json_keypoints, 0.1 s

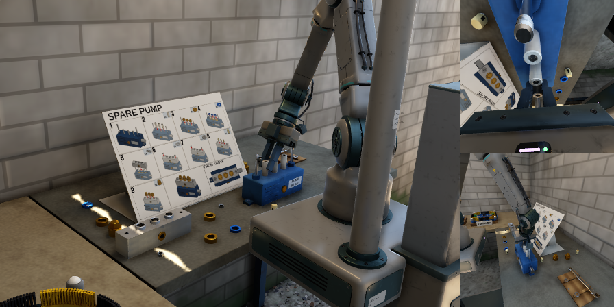R 415 -54 101, -7 49 -87, -99 -14 0, 16. Base. Camera -537 845 587, 74 -59 -33, -61 -79 4
{"arm": {"points": [422.4, -113.2, 205.1, 432.4, -51.5, 101.1, 396.6, -56.5, 100.9]}, "base": [0.0, 0.0, 0.000]}

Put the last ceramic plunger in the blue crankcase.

{"arm": {"points": [422.5, -113.2, 205.0, 430.5, -51.8, 101.0, 398.6, -56.2, 100.9]}, "base": [-0.1, 0.0, 0.000]}
